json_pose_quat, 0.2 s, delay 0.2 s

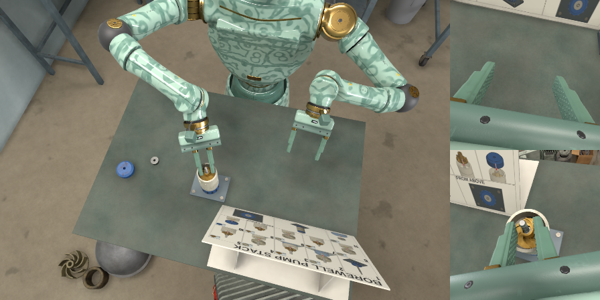R 649 -51 979, 64 31 -70, 43 -90 0, 23. L 509 219 928, 71 -6 -70, -8 -100 1, 78. Base. Camera 926 101 1821, -38 -12 -92, -24 97 -3
{"right": {"position": [0.649, -0.051, 0.979], "rotation": [0.087, -0.899, -0.203, -0.378], "gripper": 0.023}, "left": {"position": [0.509, 0.219, 0.928], "rotation": [0.019, 0.920, -0.038, 0.389], "gripper": 0.078}, "base": [0.000, 0.000, 0.000]}

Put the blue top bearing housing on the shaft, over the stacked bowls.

{"right": {"position": [0.628, -0.064, 0.998], "gripper": 0.032}}
